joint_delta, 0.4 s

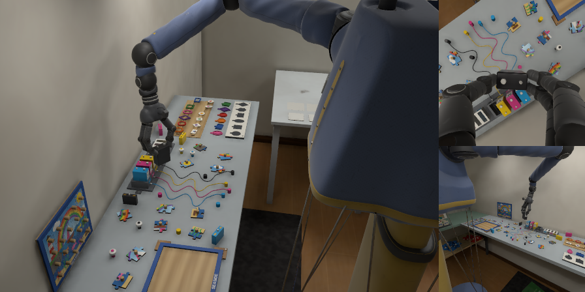R joints 96 44 -116 99 -67 15 91, 704 -253 1010, -19 15 -97, 59 80 1, 55, tips 0 -39 177, 15 38 178, -15 38 178. Torso joints 883. Base. Camera 265 1012 1842, 14 -84 -53, -99 -17 1

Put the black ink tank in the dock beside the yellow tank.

R477574535441509498647485t500517496i500486497m500487497 B500500500
